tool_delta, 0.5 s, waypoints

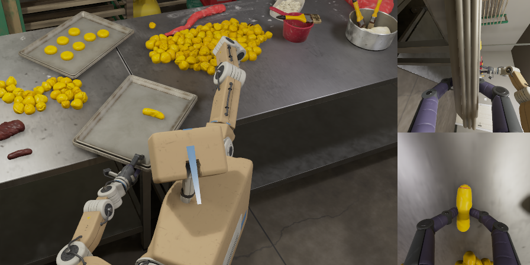R 219 1280 1586, -3 99 10, -97 0 -22, 20, tips 0 -18 146, 0 18 146. L -119 1295 1170, 36 21 91, 8 -98 20, 13, tips 0 16 146, 0 -14 146. Camera 1304, 5 69 72, 100 -7 0

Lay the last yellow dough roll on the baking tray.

R501502460500500500485t500502499i500497499 L500499500500500500487t500492497i500508497
